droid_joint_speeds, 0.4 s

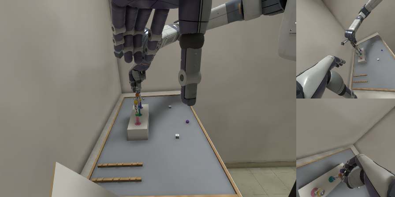R joints 73 44 -88 103 45 -102 119, 560 -263 192, 0 1 -100, 48 -88 -1, 3, tips 14 36 124, 24 56 125, 6 51 124, -10 43 56, -22 42 51. L joints 43 49 -24 120 88 -75 -15, 479 151 363, 11 -23 -97, -40 88 -26, 96, tips 15 12 123, 21 -106 124, 4 -106 125, -13 -107 122, -28 -104 102. Torso joints 850. Base. Camera 493 349 408, 3 -92 -39, -100 -1 -7

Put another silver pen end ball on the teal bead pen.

[0.27, -0.40, -0.27, -0.73, 0.89, -0.37, 1.33, 1.00, 0.000, 0.000, 0.000, 0.000, 0.000, 0.000, 0.000, 0.000, 0.000, 0.000, 0.000, 0.000, 0.000, 0.000, 0.000, 0.00, 0.00, 0.00, 0.00, 0.00, 0.00, 0.01, 0.00, 0.000, 0.000, 0.000, 0.000, 0.000, 0.000, 0.000, 0.000, 0.000, 0.000, 0.000, 0.000, 0.000, 0.000, 0.000, -0.001, 0.000, 0.000, 0.000]
